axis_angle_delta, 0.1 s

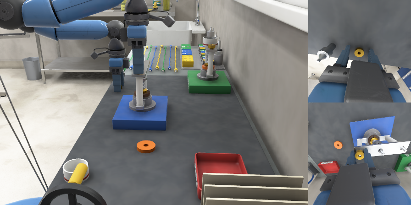R 609 -61 1044, 0 0 -100, -6 100 0, 27. L 489 248 875, 0 0 -100, 0 -100 0, 57. Base. Camera 706 -886 1288, -6 92 -39, 100 6 -1

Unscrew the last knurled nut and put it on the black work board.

right position: -0.1 0.1 0.1; rotation: -0.19 0.35 -0.92 0.1; gripper: 4.2
left position: 0.0 0.0 0.0
base: 0.0 0.0 0.0
